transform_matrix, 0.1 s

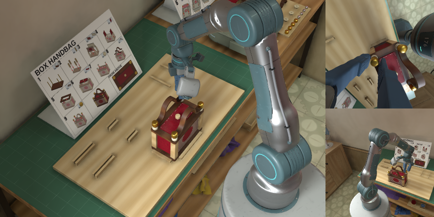R 468 -64 171, -13 8 -99, -85 51 16, 25. Camera -260 774 1404, 45 -46 -76, -71 -70 0
matrix: -0.517 -0.845 -0.133 0.468 -0.856 0.511 0.080 -0.064 0.001 0.155 -0.988 0.171; gripper: 0.025

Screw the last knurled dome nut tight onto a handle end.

matrix: -0.031 -0.987 -0.160 0.467 -0.999 0.032 -0.004 -0.069 0.009 0.160 -0.987 0.171
